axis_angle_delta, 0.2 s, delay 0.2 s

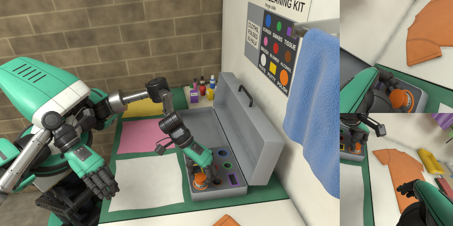R 488 -93 173, 0 0 -100, 100 0 0, 96, tips 15 -12 123, 21 106 124, 4 106 125, -13 107 122, -28 104 102. L 691 141 70, 0 0 -100, -100 -7 0, 33, tips 17 -21 124, 24 -68 125, 6 -70 125, -10 -43 56, -22 -42 51. Base. Camera 967 -340 707, -52 66 -55, 82 56 -10

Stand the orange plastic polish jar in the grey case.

right position: 0.0 0.0 0.0
left position: 0.0 0.1 -0.1; gripper: 3.7; thumb: 0.0 0.3 0.0; index: 0.0 -0.2 0.0; middle: 0.0 -0.2 0.0; ring: 0.0 0.0 0.0; little: 0.0 0.0 0.0
